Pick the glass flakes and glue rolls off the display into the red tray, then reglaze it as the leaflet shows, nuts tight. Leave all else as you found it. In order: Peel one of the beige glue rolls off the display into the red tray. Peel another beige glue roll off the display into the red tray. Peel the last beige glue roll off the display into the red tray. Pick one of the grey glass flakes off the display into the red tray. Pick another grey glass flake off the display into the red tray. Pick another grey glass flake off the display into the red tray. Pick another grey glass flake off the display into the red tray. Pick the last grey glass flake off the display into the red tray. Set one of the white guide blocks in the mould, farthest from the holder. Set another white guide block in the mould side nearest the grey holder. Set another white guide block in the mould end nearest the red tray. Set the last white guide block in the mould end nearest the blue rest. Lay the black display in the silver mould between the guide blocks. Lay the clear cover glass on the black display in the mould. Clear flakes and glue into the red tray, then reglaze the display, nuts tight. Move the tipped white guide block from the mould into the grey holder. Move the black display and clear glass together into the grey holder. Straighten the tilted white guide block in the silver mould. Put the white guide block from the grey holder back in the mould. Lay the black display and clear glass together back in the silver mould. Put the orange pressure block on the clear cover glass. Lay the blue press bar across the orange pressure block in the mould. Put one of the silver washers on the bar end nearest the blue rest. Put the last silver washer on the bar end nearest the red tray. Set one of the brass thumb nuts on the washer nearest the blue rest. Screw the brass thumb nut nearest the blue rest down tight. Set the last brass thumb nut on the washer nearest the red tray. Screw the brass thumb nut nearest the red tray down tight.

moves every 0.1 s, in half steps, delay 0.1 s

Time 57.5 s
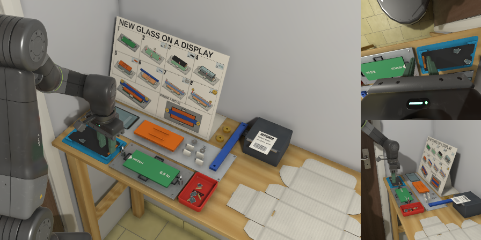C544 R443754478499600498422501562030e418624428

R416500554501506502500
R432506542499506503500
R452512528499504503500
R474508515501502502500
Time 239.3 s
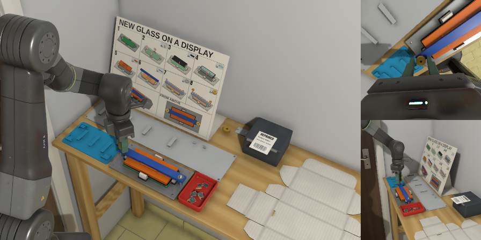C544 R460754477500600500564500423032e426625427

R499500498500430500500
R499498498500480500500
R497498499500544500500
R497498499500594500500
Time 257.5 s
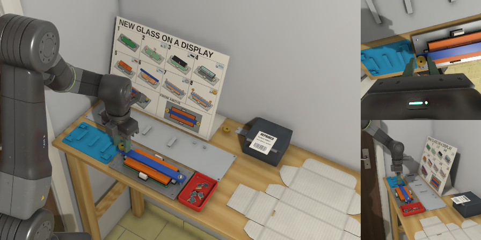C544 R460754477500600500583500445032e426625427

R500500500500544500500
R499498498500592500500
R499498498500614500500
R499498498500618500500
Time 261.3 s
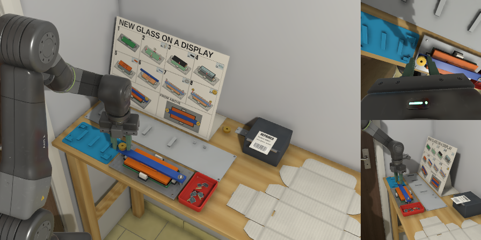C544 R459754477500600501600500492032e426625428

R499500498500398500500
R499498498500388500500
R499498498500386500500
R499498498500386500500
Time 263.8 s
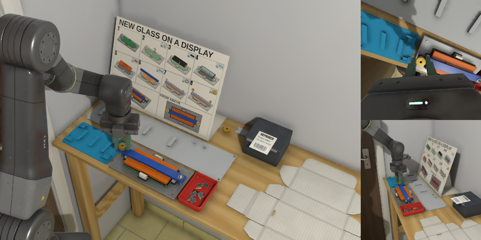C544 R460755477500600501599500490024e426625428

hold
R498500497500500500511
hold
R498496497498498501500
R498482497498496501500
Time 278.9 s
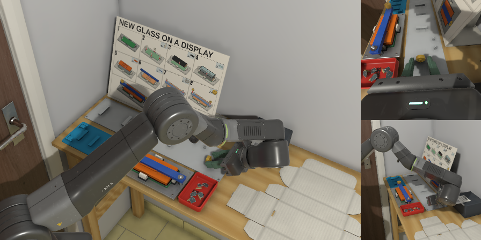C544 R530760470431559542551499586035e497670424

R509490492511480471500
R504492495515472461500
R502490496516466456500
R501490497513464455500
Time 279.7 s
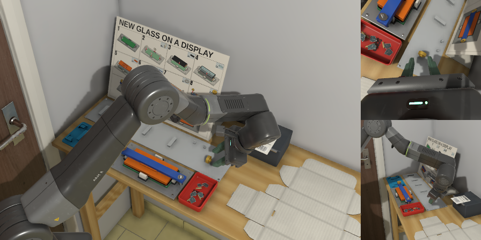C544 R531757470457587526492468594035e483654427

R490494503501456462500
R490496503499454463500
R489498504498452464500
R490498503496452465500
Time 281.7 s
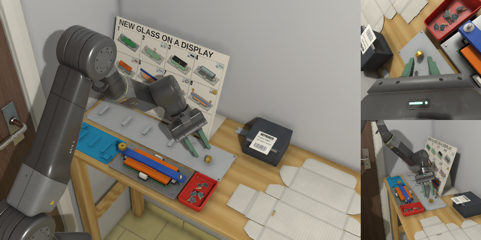C544 R522756475553579468422531446035e450644447

R495506499454464490500
R498506497454466492500
R502504496455468494500
R504502495462476494500
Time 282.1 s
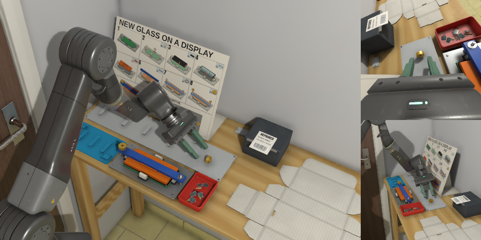C544 R522758475567562460441511420035e450650454

R501502495469482495500
R500500496482490497500
R499498498
R499498498500500500500
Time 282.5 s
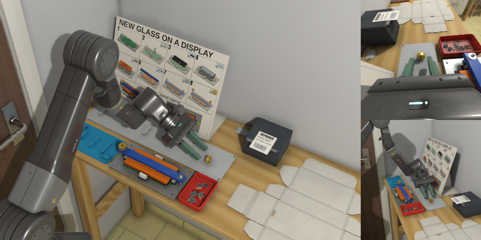C544 R523758475572554457449500414035e450653457

hold
R501500497
R507506492
R515512486
R518512487
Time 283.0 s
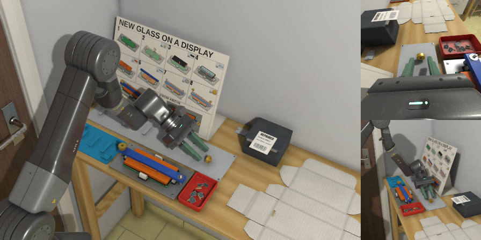C544 R524760473572554457449500414035e452654457

R516510488
R509506492
R504502495
R501500497
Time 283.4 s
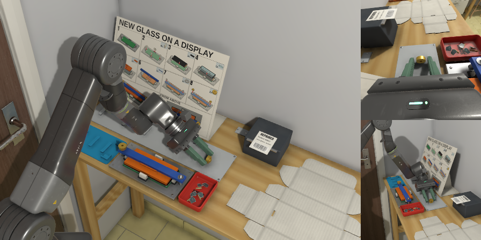C544 R527762472572554457449500414035e454655457

hold
hold
R498498497500500500465
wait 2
R499498498
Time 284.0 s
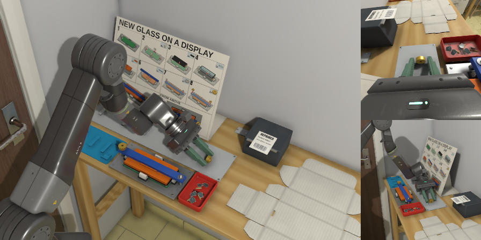C544 R527762472572554457449500414032e455655457

hold
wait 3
R489490504501500502500
R478482510504500507500
R472478512511500515500
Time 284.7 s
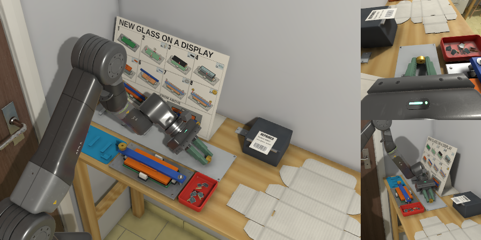C544 R526761473571556457449500414023e453653456

R470478513516500523500
R470476513517502529500
R468474512518502531500
R467474508520500530500
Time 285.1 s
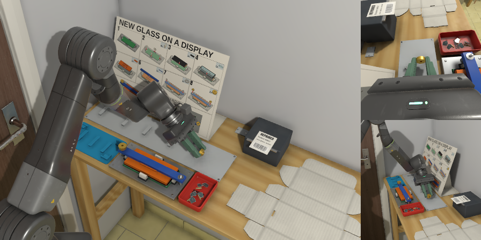C544 R520756476559572464448500415023e448644449

R467472503520500530500
R467472499518500531500
R467472496517500529500
R470474488519500528500
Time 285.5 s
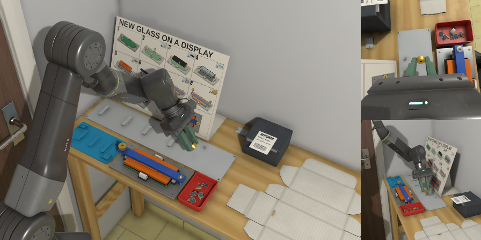C544 R513751476541588476448500414023e444636440

R473474478520500530500
R477478469518500531500
R482482464518500531500
R487486461517500529500
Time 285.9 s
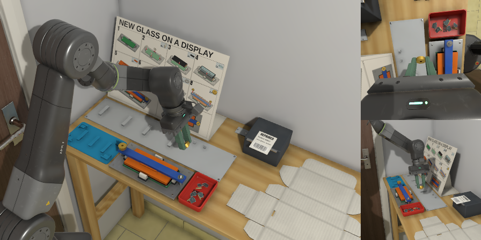C544 R508746472519598489448501414023e444630429

R490488459517500529500
R492492458518500531500
R496492458518502531500
R499494459517502529500
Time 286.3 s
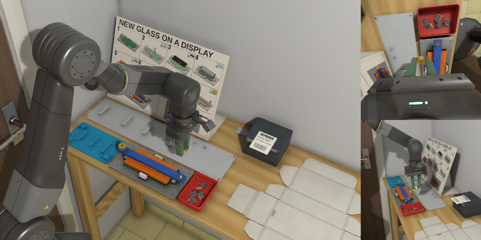C544 R506744463496600503448501415023e448628420

R501496458517500529500
R501498458518500531500
R501500458518500531500
R497508463519500528500
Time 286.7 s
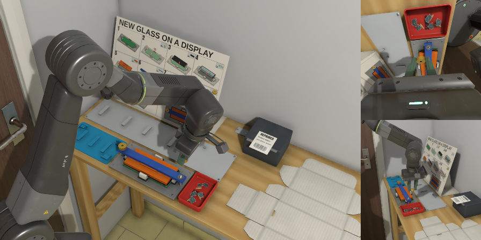C544 R507744454473595517447500415023e457630415

R491518473519500528500
R487522486514500524500
R487520498510500517500
R490512503
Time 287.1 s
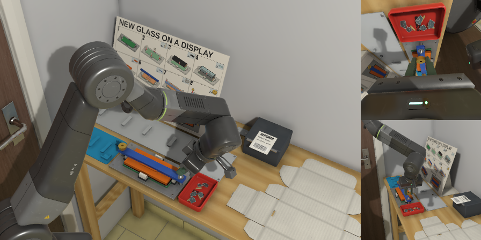C544 R505748449456585528447500415023e466634414

R496502500501500502500
hold
hold
hold
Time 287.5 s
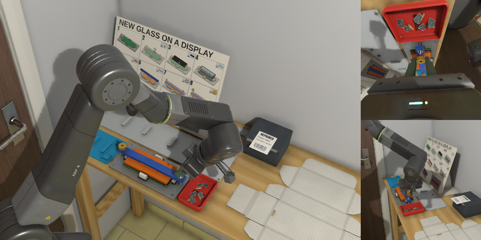C544 R505749450454584529447500415023e466634414

hold
hold
R498502501
hold
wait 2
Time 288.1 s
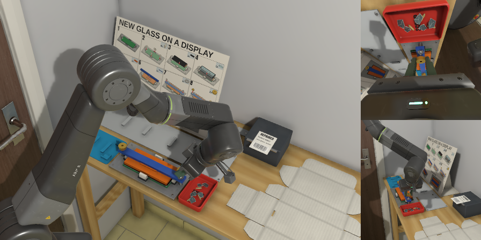C544 R505749450454584529447500415023e466635414

R497506499
R497512499500498500500
R497512499
R497508499
R497506499
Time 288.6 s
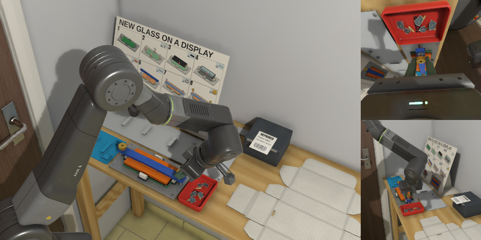C544 R504751450454584528448500414023e468636415

R497506499
hold
R497502499
hold
hold
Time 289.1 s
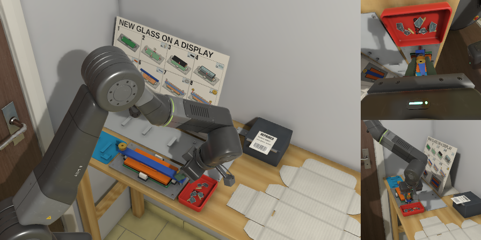C544 R504752450454584528448500415023e468636415

R497498499
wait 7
R497498499500500500510
R497498499500500500509
hold
hold
hold
hold
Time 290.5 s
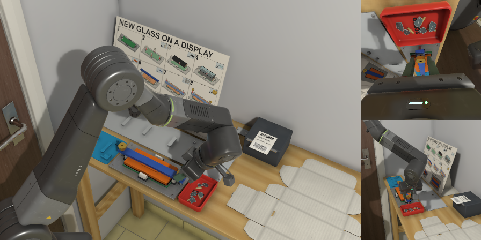C544 R504752450454584528448500415032e468636415

R500500500498500497500
R500502500493498483500
R499502498487496473500
R496502498484494468500
R499502498483494466500
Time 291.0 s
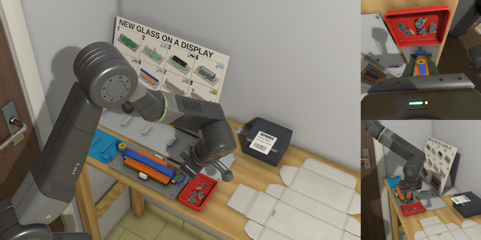C544 R505753450465591521450501413032e461632416

R500502500481494467500
R500500500481494467500
R501500497481492467500
R501500497483486471500
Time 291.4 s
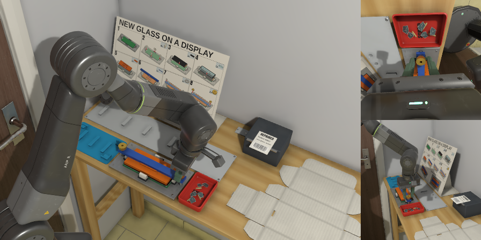C544 R505753450489599507455501411032e451628418

R500500500492458482500
R497500499498430492500
R499500498501420497500
R497498499500418500500
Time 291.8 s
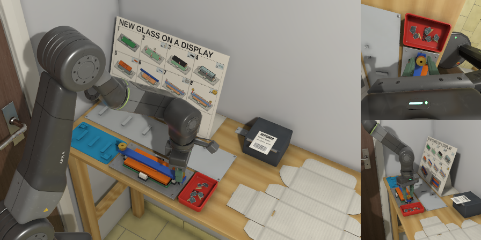C544 R505754449500600500491500400032e449628419

R497498499500418500500
R497498499500426500482
R499498498500454500500
R499498498500492500500
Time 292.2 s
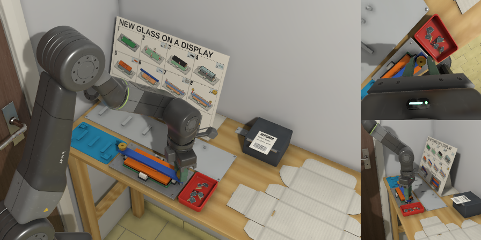C544 R505753449500600500546500411032e449628419

R499500498500550500500
R497500499500598500500
R497500499500616500500
R497500499500618500500
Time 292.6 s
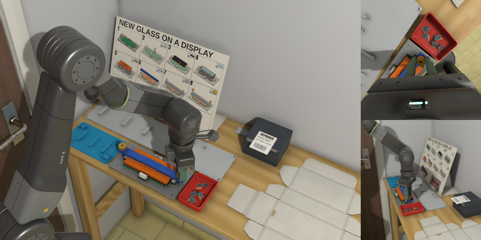C544 R505753449500600500502500400024e449628419

R497500499500618500500
R497500499500618500500
R497500499500618500500
R497500499500618500500
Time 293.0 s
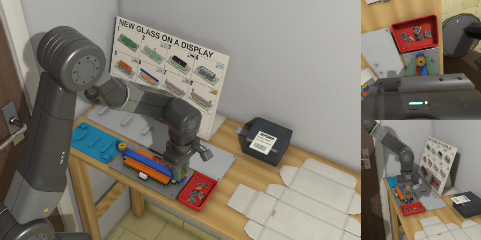C544 R505753449500600500423500436024e449628419

R497500499500618500500
R497500499500618500500
R497500499498618501500
R497500499498618501500
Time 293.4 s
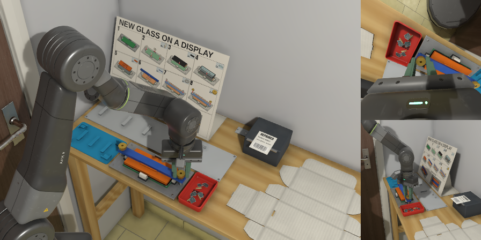C544 R505753449500600500402500520024e449628419

R497500499500618500500
R497500499500618500500
R497500499500618500500
R497500499500618500500
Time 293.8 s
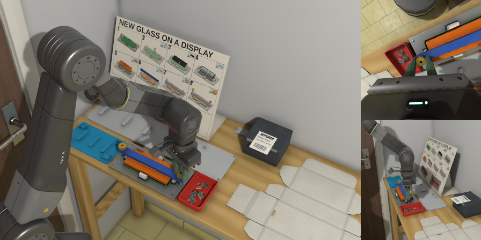C544 R505754449499600500455500589024e449628419

R497500499500618500500
R497500499500618500500
R497500499500618500500
R497500499498618501500
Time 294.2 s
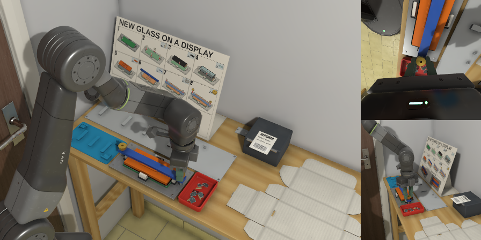C544 R505754449500600500541500591024e449628419

R497500499498618501500
R497500499500618500500
R497500499500618500500
R497500499500618500500
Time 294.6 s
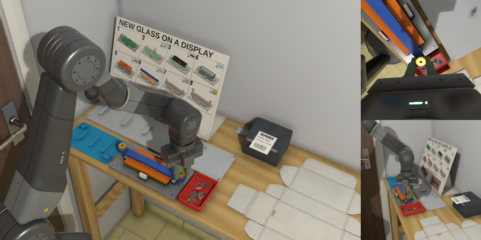C544 R505754449500600500597500525024e449628419

R497500499500618500500
R497500499500606500500
R497500499500564500500
hold
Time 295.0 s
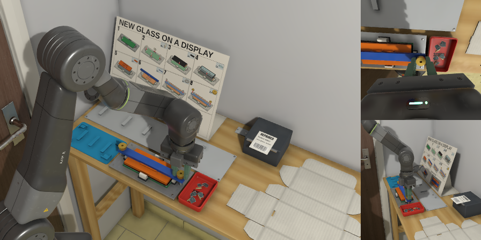C544 R505754449500600500585500447024e449628419

hold
R497500499500500500510
R497500499500498500507
R497500499500488500500
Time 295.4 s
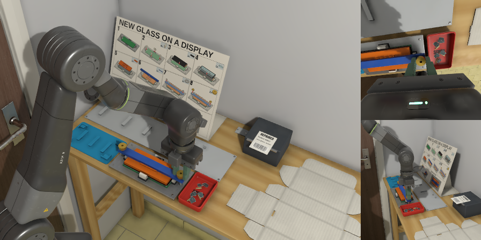C544 R505754449500600500583500445030e449628419

R497500499500448500500
R498498501500406500500
R500498500500386500500
R499498498500382500500
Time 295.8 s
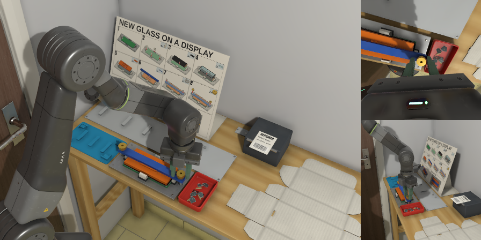C544 R505754449500600500600500501031e449628419

R499498498500382500500
R497498499500384500500
R497498499500384500500
R497500499501382502500
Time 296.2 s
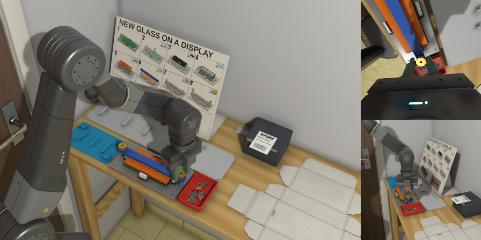C544 R505754449500600500562501579031e449628419

R499500498501382502500
R500498500502384499500
R499498498502384499500
R497498499500382500500
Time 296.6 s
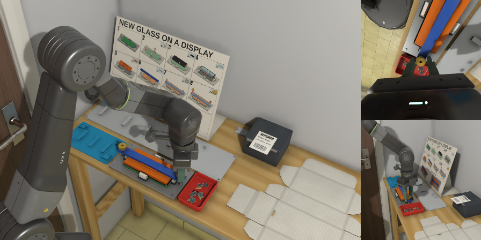C544 R505754449499600500478500598031e449628419

R497500499500382500500
R497500499500384500500
R499498498500384500500
R499498498502382499500
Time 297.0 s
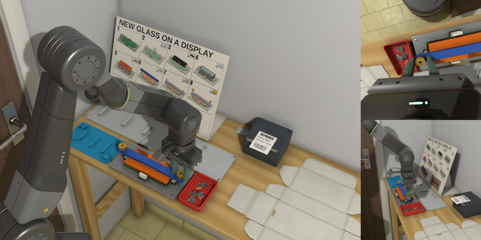C544 R505754449499600500410500544031e449628419

R499498498502382499500
R497498499500384500500
R498500501500384500500
R498500501500382500500
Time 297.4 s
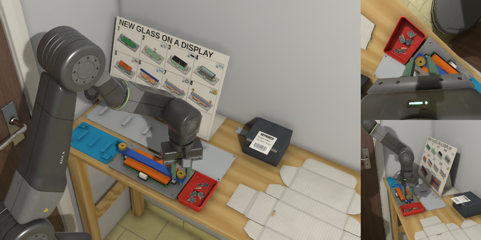C544 R505754449499600500409499458031e449628419

R499498498500382500500
R499498498502384499500
R499498498502384499500
R497498499500384500500
